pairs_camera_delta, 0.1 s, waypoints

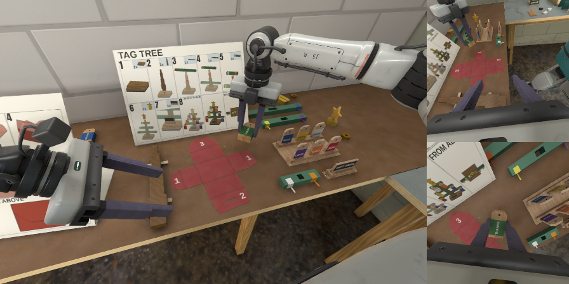R 114 -39 588, 0 73 69, 90 30 -32, 40. L -111 99 371, 68 31 67, 38 63 -68, 86. Base. Camera 1244, 0 -73 -68

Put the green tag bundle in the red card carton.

R: position x=-50 y=+27 z=-29 rotation rx=-0.5 ry=+12.8 rz=+12.0 grip=-9 | L: position x=+0 y=-1 z=+0 rotation rx=+0.1 ry=+0.3 rz=+0.7 | base forward=+0 left=+0 turn_left=+0.0
